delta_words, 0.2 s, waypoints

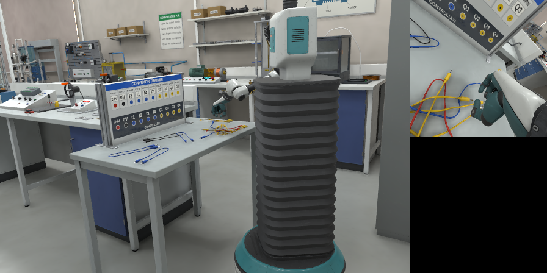R 62 411 2069, -2 100 2, -75 -3 66, 8, tips 18 31 106, 18 63 108, 6 43 75, -10 40 66, -21 39 60. Base. Camera 1256, -1 25 97, 100 6 0

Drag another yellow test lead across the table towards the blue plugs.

R left 2 down 16 near 14 tipnear 4 ccw 5 tipleft 1 open 1t500500500i500500500m500500500r500500500l500500500 B500500500
